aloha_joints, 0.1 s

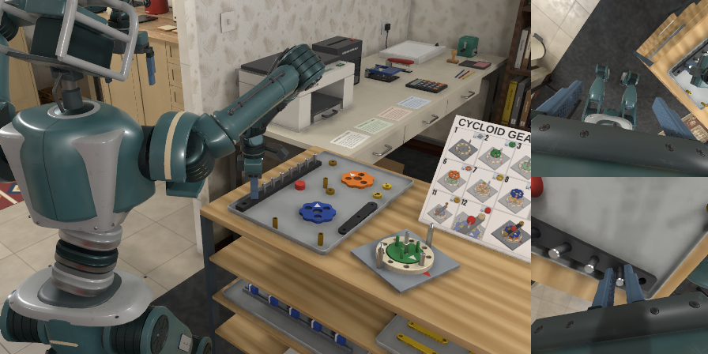R joints -48 137 20 116 -74 45 128, 394 -288 36, 0 -1 -100, -98 -18 1, 16. L joints 137 19 -96 93 -45 97 -106, 351 28 372, 0 0 -100, 0 -100 0, 110. Torso joints 358. Base. Camera -868 -571 780, 86 17 -47, 19 -98 -1
[2.385, 0.325, -1.684, 1.619, -0.794, 1.691, -1.843, 1.00, -0.846, 2.396, 0.350, 2.029, -1.295, 0.791, 2.230, 0.15, 0.358, 0.000, 0.000, 0.000]

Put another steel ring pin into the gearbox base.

[2.385, 0.324, -1.684, 1.619, -0.794, 1.691, -1.843, 1.00, -0.845, 2.392, 0.350, 2.029, -1.293, 0.792, 2.224, 0.00, 0.358, 0.000, 0.000, 0.000]
